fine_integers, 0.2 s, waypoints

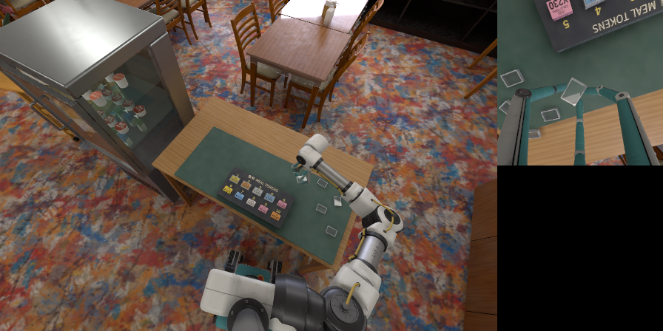R 605 -146 87, 0 1 -100, 92 39 0, 33, tips 0 -37 201, 14 7 200, -14 7 200. Base. Camera 50 8 1127, 47 11 -88, 23 -97 0
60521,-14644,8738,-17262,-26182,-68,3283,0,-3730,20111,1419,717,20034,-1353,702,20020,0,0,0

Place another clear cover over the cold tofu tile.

53775,-11552,8821,-21375,-22604,-74,1802,0,-2527,19926,584,-173,19683,-530,-189,19664,-1,8,-1
